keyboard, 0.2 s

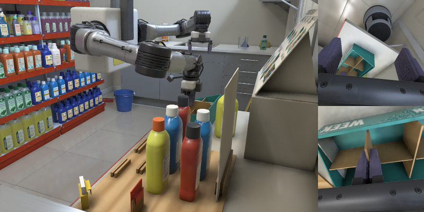R 137 365 1116, 0 100 -1, 40 1 92, 2. L 222 193 1478, 0 100 0, 100 0 6, 94. Camera 461, 1 32 95, 100 -2 0

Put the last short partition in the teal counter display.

R> f4 x2
